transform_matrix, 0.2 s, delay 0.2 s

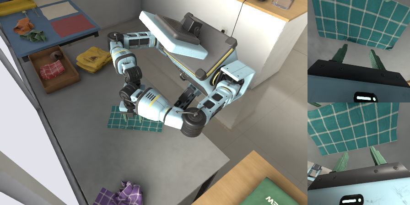R 463 -55 81, 2 -1 -100, 76 -65 2, 66. L 537 47 83, -1 1 -100, -76 65 1, 66. Base. Camera 809 620 954, -37 -53 -76, -82 58 0
right matrix: 0.653 0.757 0.018 0.463 0.757 -0.653 -0.012 -0.055 0.003 0.022 -1.000 0.081; gripper: 0.066
left matrix: -0.654 -0.757 -0.007 0.537 -0.757 0.654 0.010 0.047 -0.003 0.012 -1.000 0.083; gripper: 0.066
base: 0.000 0.000 0.000

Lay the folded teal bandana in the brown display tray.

right matrix: 0.646 0.763 0.011 0.457 0.763 -0.646 -0.007 -0.055 0.001 0.013 -1.000 0.048
left matrix: -0.654 -0.757 -0.004 0.540 -0.757 0.654 0.007 0.046 -0.003 0.007 -1.000 0.050
